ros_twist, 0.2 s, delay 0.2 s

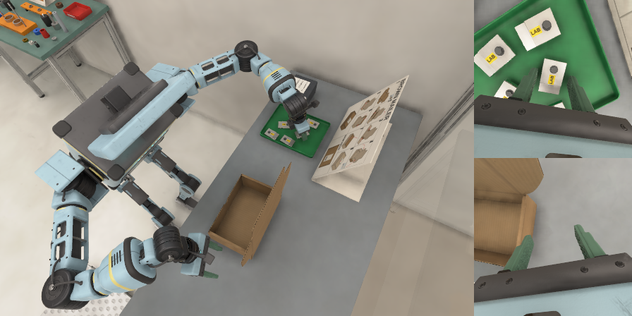R 605 -180 947, 43 23 -88, 45 -89 -1, 70. L 574 464 842, 16 20 -97, 78 -63 0, 51. Base. Camera 814 -254 1864, -34 39 -86, 82 56 -7

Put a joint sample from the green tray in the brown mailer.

right_twist: {linear: {x: 0.000, y: 0.000, z: 0.000}, angular: {x: 0.00, y: 0.00, z: 0.00}}
right_gripper: {position: 0.070}
left_twist: {linear: {x: 0.000, y: 0.000, z: 0.000}, angular: {x: 0.00, y: 0.00, z: 0.00}}
left_gripper: {position: 0.011}
cmd_vel: {linear: {x: 0.000, y: 0.000}, angular: {z: 0.00}}
